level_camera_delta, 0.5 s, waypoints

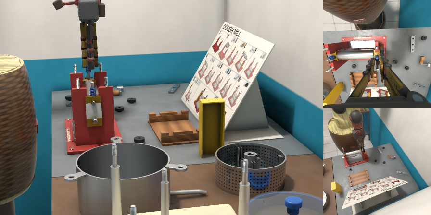R -207 327 1478, 0 100 1, -20 -1 98, 14. Camera 523, 0 30 95, 100 1 0

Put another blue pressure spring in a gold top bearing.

R500522500499499500494
